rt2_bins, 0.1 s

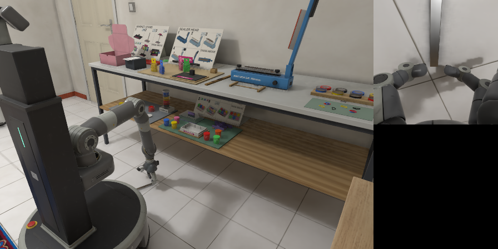R 591 112 43, 2 4 -100, 44 90 4, 30, tips 0 -28 158, 30 125 157, 0 25 160, -30 125 157. Base. Camera -482 -962 1211, 74 52 -43, 57 -82 -2

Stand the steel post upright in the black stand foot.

0 127 128 123 128 128 130 205 128 128 128 128 128 128 128 128 128 128 128 128 128 128 128
